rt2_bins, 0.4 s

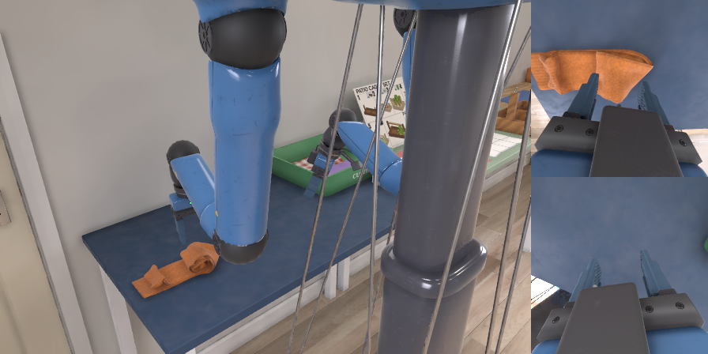R 385 -216 945, 30 22 -93, 58 -82 0, 60. L 452 141 906, 1 -3 -100, -22 -98 3, 60. Base. Camera -395 552 1477, 72 -56 -41, -62 -78 -4

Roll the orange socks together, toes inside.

0 128 128 128 128 128 128 93 125 112 127 171 119 93 93 128 128 128
